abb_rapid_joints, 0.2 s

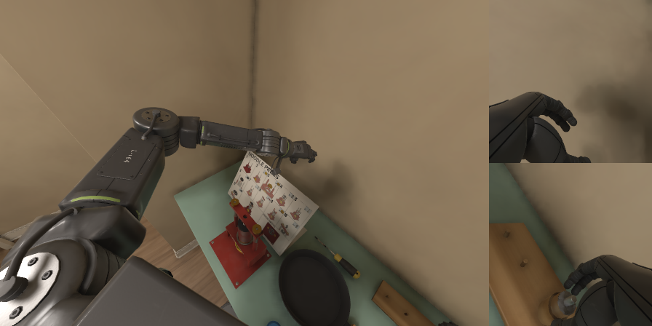R joints 3 71 -54 70 -53 -1 138, 360 -544 54, 0 0 -100, 99 -13 0, 39, tips 12 14 104, 20 65 105, 5 65 105, -8 34 55, -18 33 50. L joints 90 34 -106 94 48 -19 18, 623 18 377, 52 -11 -85, -33 89 -31, 41, tips 12 -13 105, 20 -66 106, 5 -66 105, -8 -34 55, -18 -33 50. Torso joints 927. Base. Camera 128 32 801, 65 30 -70, 41 -91 0
T_ROB_R: MoveAbsJ [2.6,71.2,-53.7,70.4,-53.4,-0.6,138.2], vmax, fine, tool0;
T_ROB_R: g_MoveTo 39.1;
T_ROB_R: Set_thumb [12.2,13.5,104.4];
T_ROB_R: Set_index [19.9,65.3,105.2];
T_ROB_R: Set_middle [4.9,65.1,104.9];
T_ROB_R: Set_ring [-8.4,34.1,55.2];
T_ROB_R: Set_little [-18.3,32.9,49.6];
T_ROB_L: MoveAbsJ [90.5,33.8,-105.8,93.5,47.9,-18.9,17.6], vmax, fine, tool0;
T_ROB_L: g_MoveTo 40.8;
T_ROB_L: Set_thumb [12.4,-12.6,104.8];
T_ROB_L: Set_index [19.5,-65.7,105.5];
T_ROB_L: Set_middle [5.5,-66.3,105.4];
T_ROB_L: Set_ring [-8.4,-33.6,55.3];
T_ROB_L: Set_little [-18.1,-32.5,50.1];
Set_torso [927.2];
Set_base [0.0,0.0,0.0];

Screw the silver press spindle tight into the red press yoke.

T_ROB_R: g_MoveTo 30.9;
T_ROB_R: Set_thumb [12.2,18.5,104.4];
T_ROB_R: Set_index [19.9,60.3,105.2];
T_ROB_R: Set_middle [4.9,61.1,104.9];
T_ROB_R: Set_ring [-8.4,34.2,55.3];
T_ROB_R: Set_little [-18.2,32.9,49.4];
T_ROB_L: g_MoveTo 40.5;
T_ROB_L: Set_thumb [12.2,-13.0,104.7];
T_ROB_L: Set_index [19.5,-65.8,105.5];
T_ROB_L: Set_middle [5.4,-66.5,105.3];
T_ROB_L: Set_ring [-8.4,-33.6,55.6];
T_ROB_L: Set_little [-17.9,-33.0,49.9];
